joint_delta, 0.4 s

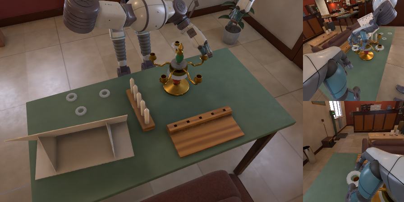R joints 91 13 -111 117 18 -70 141, 516 255 208, 6 56 -83, 100 -9 2, 30, tips 24 24 135, 24 92 137, 9 56 79. L joints 87 102 -97 119 123 -47 -37, 388 447 262, -22 -26 -94, -78 63 0, 40, tips 22 -16 146, 22 -99 147, 8 -54 93. Torso joints 550. Base. Camera 1267 -291 941, -58 20 -79, 32 95 0

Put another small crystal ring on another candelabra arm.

R501502498500507500493485t501511497i501490497m500500500 L500500500500500500500501t500500500i500500501m500500500 B500500500
